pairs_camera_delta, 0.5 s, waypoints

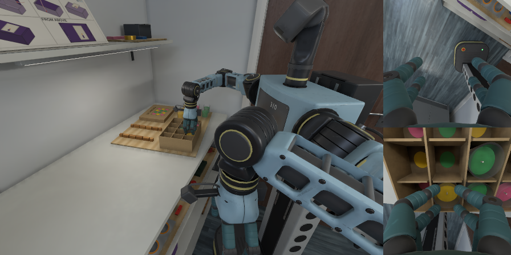R -6 15 940, -1 88 48, 24 -47 85, 21, tips 20 -18 130, 19 19 130, -19 19 130, -19 -19 130. L 74 204 350, 0 88 48, -8 -48 87, 76, tips 19 46 131, 19 -46 131, -19 -46 131, -19 46 131. Base. Camera 555, 1 -88 -48

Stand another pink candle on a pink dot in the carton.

R: position x=+0 y=+0 z=+0 grip=+11 thumb thumb_x=-1 thumb_y=-6 thumb_z=+1 index index_x=+0 index_y=+4 index_z=+1 middle middle_x=+0 middle_y=+4 middle_z=+1 ring ring_x=+0 ring_y=-4 ring_z=+1 | L: position x=+0 y=+0 z=+0 rotation rx=-0.1 ry=+0.0 rz=+0.0 grip=-1 thumb thumb_x=+0 thumb_y=+0 thumb_z=+0 index index_x=+0 index_y=+0 index_z=+0 middle middle_x=+0 middle_y=-1 middle_z=+0 ring ring_x=+0 ring_y=+0 ring_z=+0
